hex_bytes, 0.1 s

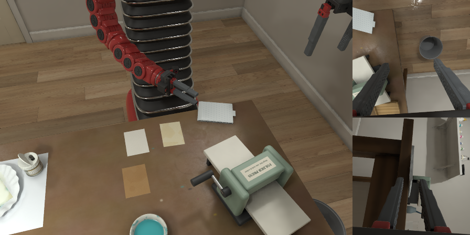R 64 647 663, 76 0 -65, 0 -100 0, 28. L 358 369 550, 0 100 0, 97 0 24, 80. Camera 651, 0 75 66, 100 -1 0

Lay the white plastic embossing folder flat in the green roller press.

80180B855802815807A66800800800800800800000
